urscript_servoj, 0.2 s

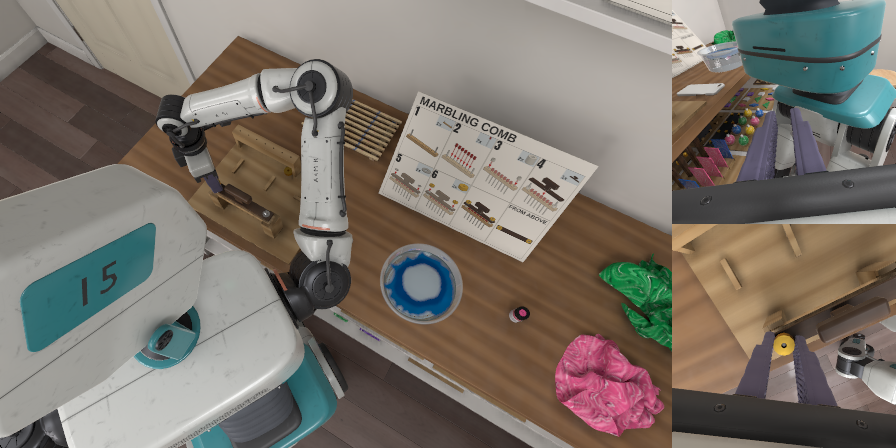R joints 129 29 -129 104 -59 68 153, 444 -155 125, 0 0 -100, -99 11 0, 24. L joints 78 57 -106 105 -25 79 70, 234 115 94, -70 -67 -25, -69 72 1, 17. Torso joints 297. Base. Camera -125 -171 993, 34 -20 -92, -51 -86 0
servoj([2.2523, 0.5132, -2.2558, 1.8092, -1.0331, 1.1909, 2.6667]) # right
rq_move(206) # right
servoj([1.3696, 0.9984, -1.8464, 1.8396, -0.4393, 1.3875, 1.2134]) # left
rq_move(220) # left
set_torso([0.297])
set_base([0.000, 0.000, 0.0000])

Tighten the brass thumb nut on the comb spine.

servoj([2.2716, 0.4981, -2.2846, 1.8118, -1.0151, 1.1686, 2.8590]) # right
rq_move(186) # right
set_base([0.000, 0.000, 0.0002])
